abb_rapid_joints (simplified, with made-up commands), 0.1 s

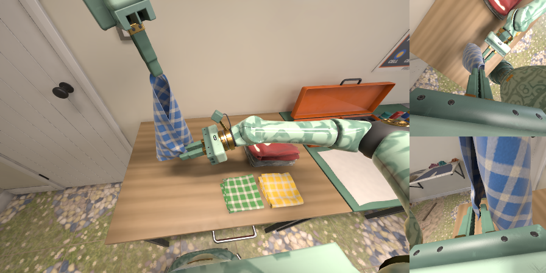R joints 79 45 -92 117 134 -24 -54, 403 18 999, -2 95 -31, 100 2 -1, 13. L joints 115 21 -66 89 160 -136 -115, 448 49 1236, 3 -22 -98, -89 -44 7, 2. Torso joints 312. Base. Head -8 48. Camera 154 -11 1346, 66 -9 -74, -14 -99 0
T_ROB_R: MoveAbsJ [78.7,45.3,-91.5,116.7,134.0,-24.1,-54.5], v10, fine, tool0;
T_ROB_R: g_MoveTo 13.3;
T_ROB_L: MoveAbsJ [114.8,20.6,-65.6,88.8,159.9,-136.2,-115.3], v10, fine, tool0;
T_ROB_L: g_MoveTo 1.9;
Set_torso [312.2];
Set_base [0.0,0.0,0.0];
Set_head [-7.9,47.9];

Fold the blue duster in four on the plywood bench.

T_ROB_R: MoveAbsJ [78.5,45.2,-91.4,116.5,134.2,-24.2,-54.6], v10, fine, tool0;
T_ROB_R: g_MoveTo 6.3;
T_ROB_L: g_MoveTo 0.0;
